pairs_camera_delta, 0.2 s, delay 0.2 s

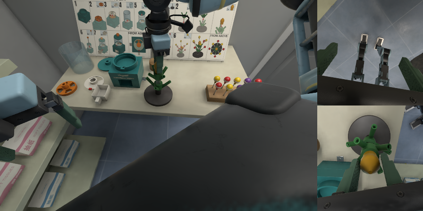R -2 -146 454, 0 59 81, 21 79 -57, 38. L -225 62 241, 0 57 82, 84 -44 31, 110. Base. Camera 454, 0 -57 -82

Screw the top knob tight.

R: position x=+0 y=+2 z=+2 rotation rx=-0.3 ry=-0.9 rz=-1.8 grip=+6 | L: position x=+0 y=+0 z=+0 | base forward=+0 left=+0 turn_left=+0.0
